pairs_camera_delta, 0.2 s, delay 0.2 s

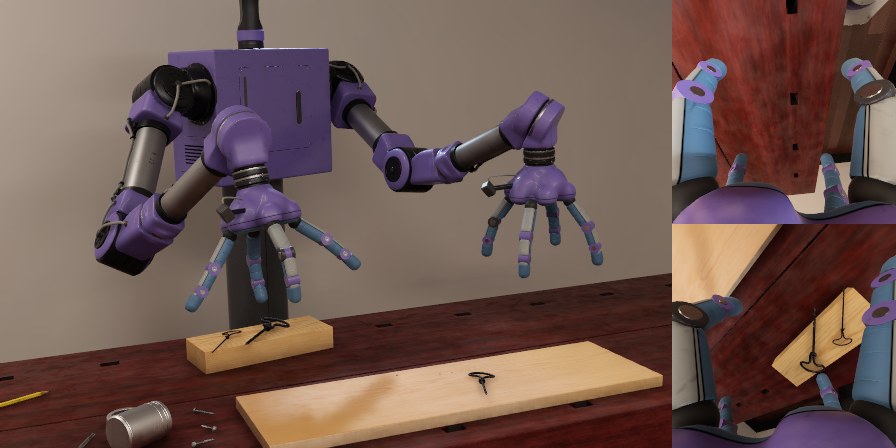R -97 114 1454, 22 98 0, -36 8 93, 164, tips 0 -87 178, 143 0 160, 0 96 179, -145 0 158. L 404 57 1733, 7 97 25, -88 -6 48, 195, tips 0 110 179, 109 -1 179, 0 -110 179, -110 0 179. Camera 490, -3 -98 -18

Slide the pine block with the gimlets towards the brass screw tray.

R: position x=-35 y=+40 z=+54 rotation rx=+1.4 ry=-7.6 rz=+5.8 grip=-21 thumb thumb_x=+0 thumb_y=+6 thumb_z=+0 index index_x=+3 index_y=+0 index_z=-4 middle middle_x=+0 middle_y=-18 middle_z=+0 ring ring_x=+0 ring_y=+0 ring_z=+0 | L: position x=+0 y=+0 z=+0 rotation rx=+0.1 ry=+0.0 rz=-0.1 thumb thumb_x=+0 thumb_y=+0 thumb_z=+0 index index_x=+0 index_y=+0 index_z=+0
